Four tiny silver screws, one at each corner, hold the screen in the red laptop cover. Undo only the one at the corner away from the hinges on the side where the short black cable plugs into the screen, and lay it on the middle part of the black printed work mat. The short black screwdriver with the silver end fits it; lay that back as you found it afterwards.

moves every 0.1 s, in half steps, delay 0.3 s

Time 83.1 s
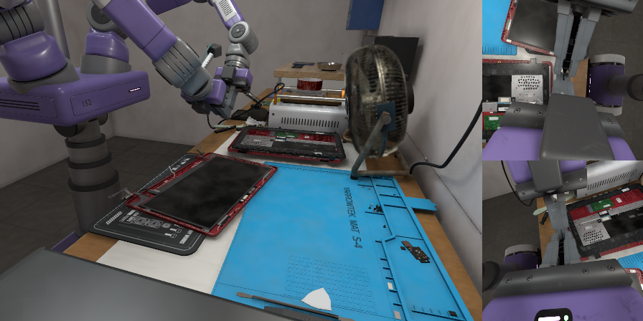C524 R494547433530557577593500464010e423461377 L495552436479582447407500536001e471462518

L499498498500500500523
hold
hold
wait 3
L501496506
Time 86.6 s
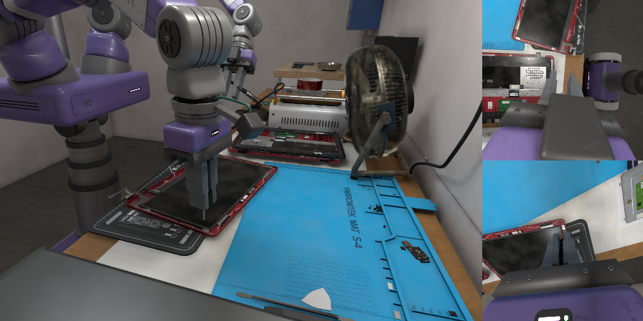C524 R493561341500600501452501412010e439478388 L497540443479582447407500536024e467456524

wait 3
R500506500
R498510501
R498510501
R500506500
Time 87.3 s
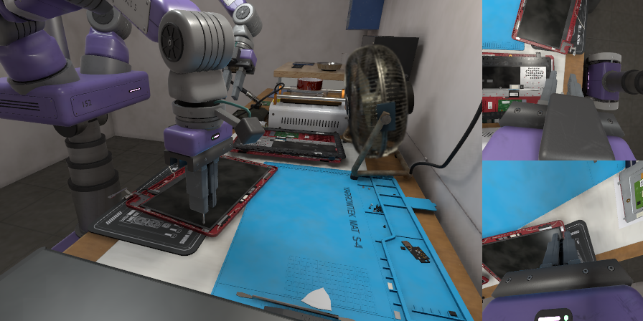C524 R493561341500600500450500413010e439479388 L497540443479582447407500536024e467456524

R500506500
R500506500
R500504500
hold
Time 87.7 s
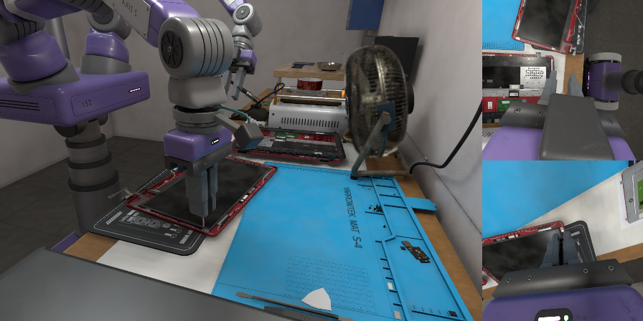C524 R492563341500600500450500413010e439480388 L497540443479582447407500536024e467456524

hold
R500508500
R500512500500498500500
R500512500500486500500
R500512500500470500500
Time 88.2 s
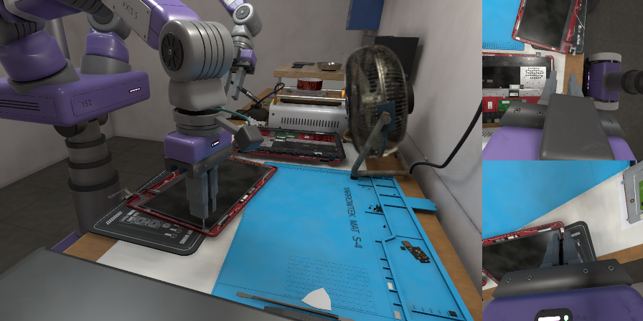C524 R493564341500600500450500413010e439481388 L497540443479582447407500536024e467456524

R500512500500448500500
R500512500500426500500
R500512500501408502500
R500512500501398502500
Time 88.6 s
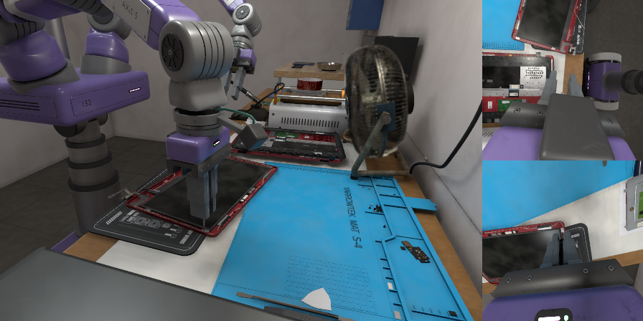C524 R493564341500600499465499406010e439481388 L497540443479582447407500536024e467456524

R500512500502394499500
R500512500502392499500
R500512500500392500500
R500512500500392500500
